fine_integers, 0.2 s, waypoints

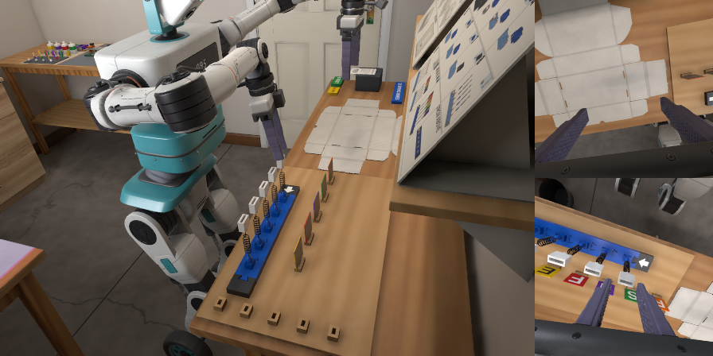R 366 -36 197, 19 4 -98, -21 98 0, 44. L 466 362 284, 0 0 -100, 0 -100 0, 128. Base. Camera 692 -838 700, -35 75 -56, 93 37 -8
36571,-3593,19664,-3059,29344,293,4442,46614,36230,28402,31402,31,3,12800,0,0,0

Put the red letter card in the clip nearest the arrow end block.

37787,-4841,20974,-5262,29279,458,2642,46646,36134,28402,31402,34,2,12800,0,0,-9
